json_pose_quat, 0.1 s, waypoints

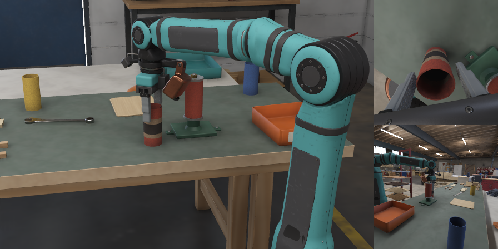R 440 321 989, 0 0 -100, 93 -38 0, 66. Camera -1025 277 1537, 93 -3 -37, -3 -100 1
{"arm": {"position": [0.440, 0.321, 0.989], "rotation": [0.001, -0.830, -0.558, -0.001], "gripper": 0.066}}

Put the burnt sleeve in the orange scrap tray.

{"arm": {"position": [0.440, 0.321, 0.983], "rotation": [0.002, -0.828, -0.561, 0.000], "gripper": 0.063}}
